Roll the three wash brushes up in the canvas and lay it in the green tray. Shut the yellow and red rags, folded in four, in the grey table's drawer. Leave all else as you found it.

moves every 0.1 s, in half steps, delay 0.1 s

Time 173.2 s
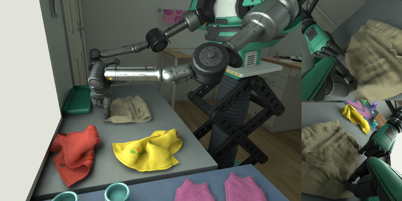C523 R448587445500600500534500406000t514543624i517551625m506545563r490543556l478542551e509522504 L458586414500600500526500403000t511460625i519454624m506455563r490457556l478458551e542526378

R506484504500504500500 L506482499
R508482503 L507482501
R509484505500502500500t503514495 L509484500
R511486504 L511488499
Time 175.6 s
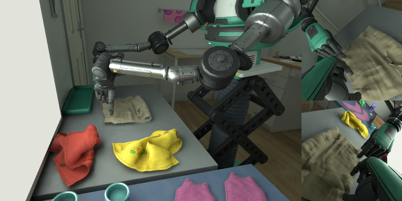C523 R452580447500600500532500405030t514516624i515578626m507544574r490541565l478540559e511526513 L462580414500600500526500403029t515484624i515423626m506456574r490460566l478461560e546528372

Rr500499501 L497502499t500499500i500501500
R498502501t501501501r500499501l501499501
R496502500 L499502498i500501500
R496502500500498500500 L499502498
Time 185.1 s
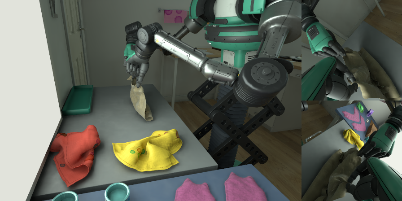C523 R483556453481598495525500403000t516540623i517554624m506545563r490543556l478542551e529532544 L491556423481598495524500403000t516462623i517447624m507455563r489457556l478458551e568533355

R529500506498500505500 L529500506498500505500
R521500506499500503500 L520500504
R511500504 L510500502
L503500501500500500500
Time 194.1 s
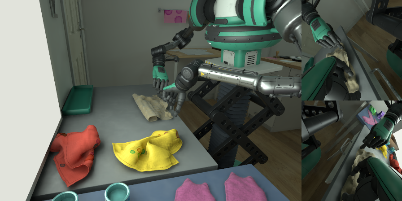C523 R514582468487599497523500403029t515516624i515577625m507544574r490541566l479539560e550524565 L525581421487599497525500403025t515481624i515426625m506457574r490460566l479461559e596528342

R480472505503504492500 L483472493503494492500
R479472503503506492500 L481474494503494492500
R480472505501506493500 L480474492501494493500
R480474505501506493500 L480474492500494491500
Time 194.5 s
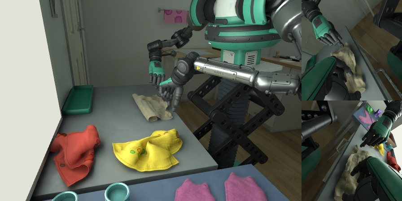C523 R510576469492600498520500402029t515516624i515577625m507544574r490541566l479539560e547524565 L522576419492600498529501404025t515481624i515426625m506457574r490460566l479461559e593528342

R478474506501506493500 L481472494503494492500
R480474505503506492500 L481474494503494492500
R482476504503506492500 L483476493501496493500
R487482502 L488482495502498495500
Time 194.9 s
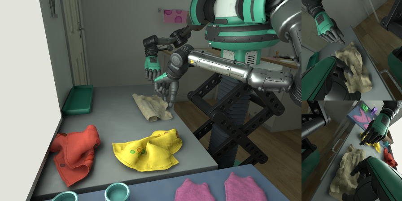C523 R506570470498600500516500401029t515516624i515577625m507544574r490541566l479539560e545523564 L518570418498600499533500405025t515481624i515426625m506457574r490460566l479461559e589528343

R492488502501502497500 L491488495501498497500
hold
R498498501
hold
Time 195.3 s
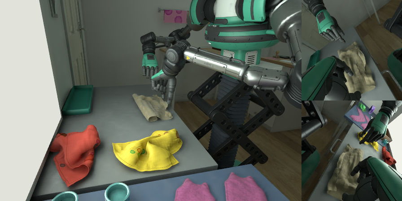C523 R504568470500600500514500401029t515516624i515577625m507544574r490541566l479539560e544523563 L517568417500600500534500406025t515481624i515426625m506457574r490460566l479461559e588528343

hold
Ri500501500
Rt516508501i500511500m499500505r500499501
Rt541527494i503533495m498511532r499500517l500499506
Rt552548478i507548486m497554551r496527548l497507529
Rt538564461i510551475m498598530r493579546l487542544
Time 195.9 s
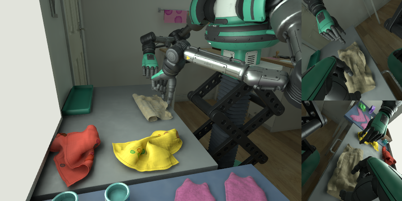C523 R504568470500600500514500401027t542530624i516598624m505546594r490539576l479538563e544523563 L517568417500600500534500406025t515481624i515426625m506457574r490460566l479461559e588528343

Rt503565454i508530482m500598495r493598517l478576524
Rt486545467i505514489r496576488l483572501
Rt485523483i503508492l493543484
Rt493506497m500506495r500510491l500516487
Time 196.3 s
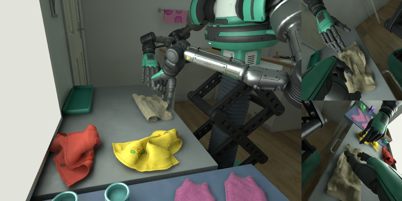C523 R504568470500600500514500401028t558603574i526639602m504651604r483639604l459616593e544523563 L517568417500600500534500406025t515481624i515426625m506457574r490460566l479461559e588528343

R500500500t497501501m500502498r500506493l501506494 L500498500
R499504498497500499500t498500501l502505495 L496498497
R497510495493498499500l501502498 L493496495
R494520492488496499500m500499500 L488494488500504500500
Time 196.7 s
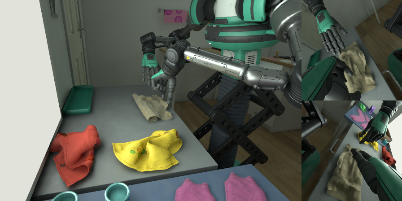C523 R504569470500600498515498401028t555604575i527644597m504651606r483644597l460623586e544524563 L516568416500600500534500406025t515481624i515426625m506457574r490460566l479461559e587527343

R492530488485494496500m500499500 L483492484502506499500
R489536487483492497500m500503495 L480492481502506499500
R489536487481492498500 L478492482500506500500
R491536487479492499500 L478490482500508500500
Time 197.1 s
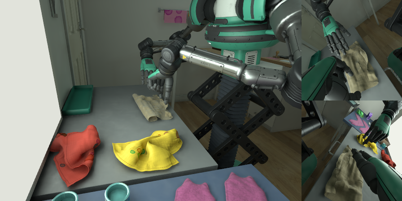C523 R502575467502599488519488403027t555604574i527644597m504649608r483645597l460623585e546528561 L512567413500600500530500405025t515481624i515426625m506457574r490460566l479461559e585527343

R491536487479492497500 L480490481500508500500
R489538487480492496500 L477490480500506500500
R488536486481492498500m500499500 L477490480500506500500
R488536486481492498500m500503496 L478490482500506500500
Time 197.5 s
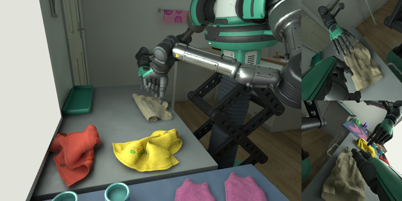C523 R500583464505596474524473407028t555604574i527644597m504650606r483645597l460623585e547534556 L508565409501600500525500403025t515481624i515426625m506457574r490460566l479461559e581526343

R491532487483492497500 L480492483500506500500
R493524490488496497500 L485494487
R495516494491498500500 L491496491500502500500
L496496495500502500500
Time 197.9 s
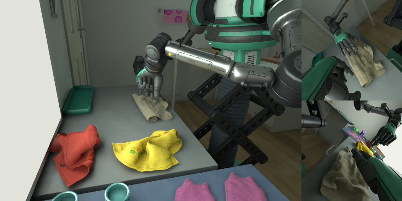C523 R499589461508593464528463411028t555604574i527644597m504650607r483645597l460623585e547538551 L504563406501600501522500402025t515481624i515426625m506457574r490460566l479461559e579526344

hold
hold
hold
R500502500
R500504500
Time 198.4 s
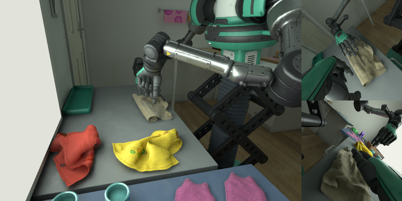C523 R498590461507592463528462412028t555604574i527644597m504650606r483645597l460623585e547538551 L504563406500600501521500402025t515481624i515426625m506457574r490460566l479461559e578526344

R500506500
R500506500
R500506500
R500506500
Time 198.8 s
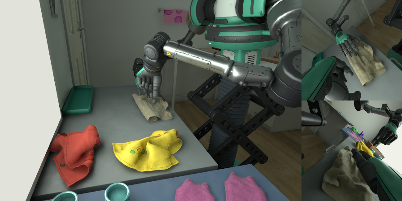C523 R498591461507592463528462412028t555604574i527644597m504650606r483645597l460623585e548539550 L504563406500600501521500402025t515481624i515426625m506457574r490460566l479461559e578526344

R500506500
R501506502
R501506502
R500506500
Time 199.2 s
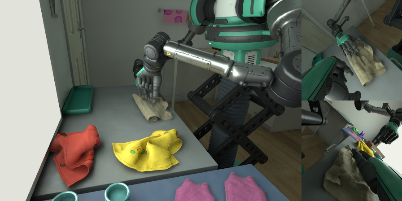C523 R498593461507593463528462412028t555604574i527644597m504650606r483645597l460623585e548539550 L504563406500600501521500402025t515481624i515426625m506457574r490460566l479461559e578526344

R500506500
R500506500
R502508499
R502508499
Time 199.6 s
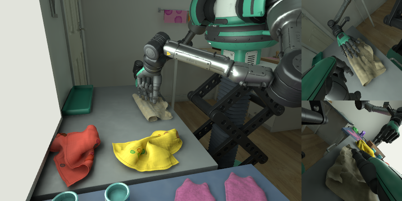C523 R498594461507593463528462412028t555604574i527644597m504650606r483645597l460623585e548540549 L504563406500600501521500402025t515481624i515426625m506457574r490460566l479461559e578526344

R500506500
R500506500
R500506500
R500506500
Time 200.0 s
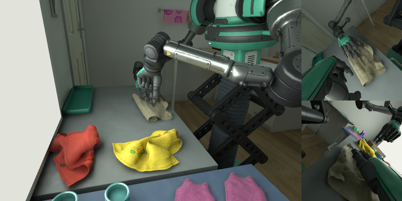C523 R498596461507593463528462412028t555604574i527644597m504650606r483645597l460623585e548540549 L504563406500600501521500402025t515481624i515426625m506457574r490460566l479461559e578526344

R500506500
R500506500
R500506500
R500506500
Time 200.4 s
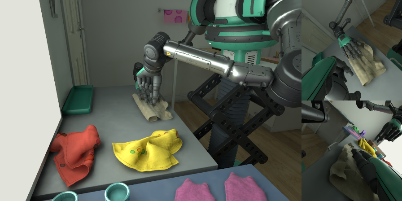C523 R498597461507593463528462412028t555604574i527644597m504650606r483645597l460623585e548540548 L504563406500600501521500402025t515481624i515426625m506457574r490460566l479461559e578526344

hold
R500502500
hold
hold
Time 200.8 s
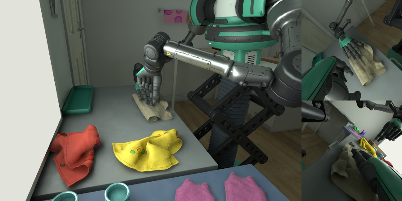C523 R498598461507593463528462412028t555604574i527644597m504650606r483645597l460623585e548541548 L504563406500600501521500402025t515481624i515426625m506457574r490460566l479461559e578526344

hold
R500498500499498498500
R497498499500498496500
R494500496498496492500
R490498494497496490500
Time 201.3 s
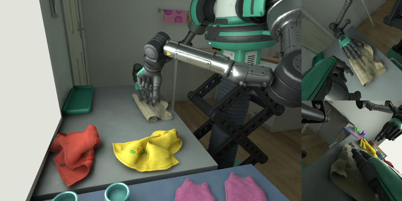C523 R498598461511592462528461412028t555604574i527644597m504650606r483645597l460623585e546541547 L504563406500600501521500402025t515481624i515426625m506457574r490460566l479461559e578526344

R488498493497496490500
R488498493497494488500
R488498493497494488500
R488498495499496489500
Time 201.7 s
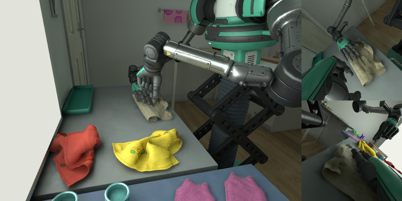C523 R495597459521590461528456415028t555604574i527644597m504650606r483645597l460623585e542542542 L504563406500600501521500402025t515481624i515426625m506457574r490460566l479461559e578526344

R493498495498496492500
R496498495
R496498497499500498500
hold
